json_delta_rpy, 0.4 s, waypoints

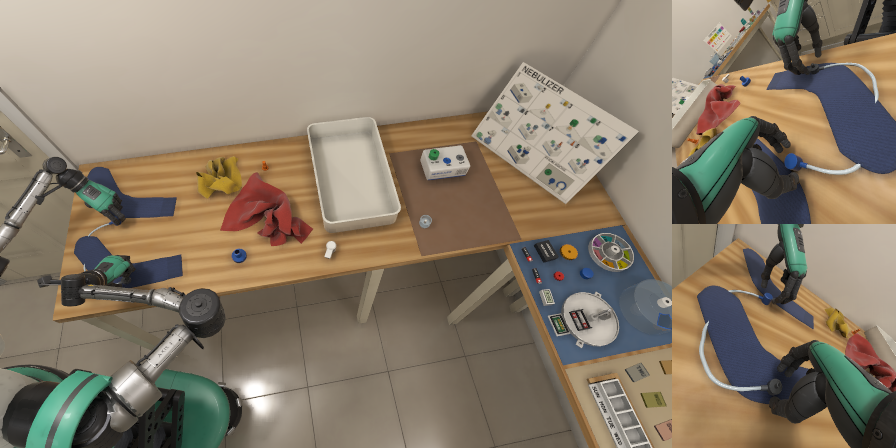R 420 7 899, 0 1 -100, 100 5 0, 39, tips 15 20 124, 24 73 125, 7 73 125, -10 40 66, -22 39 60. L 613 130 899, 0 1 -100, 30 95 1, 39, tips 15 -20 125, 24 -73 126, 6 -74 125, -10 -40 66, -22 -39 59. Base. Camera 126 -689 1997, 47 7 -88, 17 -99 1

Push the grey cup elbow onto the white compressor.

{"right": {"position": {"x": -0.8, "y": -1.0, "z": -14.4}, "grip": 0.33, "thumb": {"thumb_x": 0.6, "thumb_y": 2.0, "thumb_z": 0.0}, "index": {"index_x": -0.6, "index_y": -1.1, "index_z": 0.0}, "middle": {"middle_x": -1.0, "middle_y": -1.5, "middle_z": 0.0}, "ring": {"ring_x": 0.0, "ring_y": 0.0, "ring_z": -0.1}, "little": {"little_x": 0.6, "little_y": 1.0, "little_z": -0.4}}, "left": {"position": {"x": -0.5, "y": -0.6, "z": -11.8}, "grip": 0.36, "thumb": {"thumb_x": 0.0, "thumb_y": -2.0, "thumb_z": 0.0}, "index": {"index_x": 0.0, "index_y": 2.0, "index_z": 0.0}, "middle": {"middle_x": 0.0, "middle_y": 1.7, "middle_z": 0.0}, "ring": {"ring_x": 0.0, "ring_y": 1.0, "ring_z": 0.0}}, "base": {"forward": -0.1, "left": 0.0, "turn_left": 0.0}}
